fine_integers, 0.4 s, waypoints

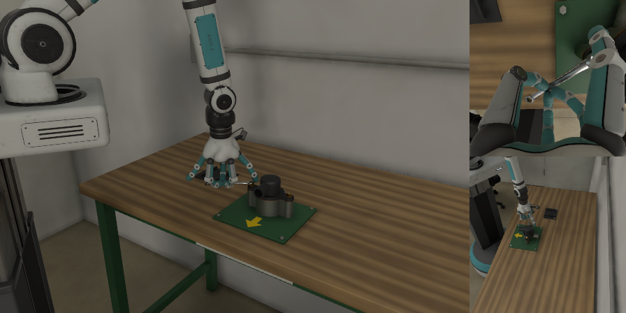R 452 117 71, 2 6 -100, -37 -93 -6, 9, tips 0 -12 133, 93 -30 143, 9 10 132, -6 11 132, -99 -32 141. Base. Camera 159 -820 546, 31 88 -37, 94 -34 -1
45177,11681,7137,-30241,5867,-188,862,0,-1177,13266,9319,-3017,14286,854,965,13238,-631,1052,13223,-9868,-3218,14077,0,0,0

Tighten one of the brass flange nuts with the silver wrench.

44446,12096,7049,-30242,5884,-134,0,0,-896,13081,9330,-3012,14278,771,775,13130,-709,632,12917,-10201,-3331,13820,-19,10,0
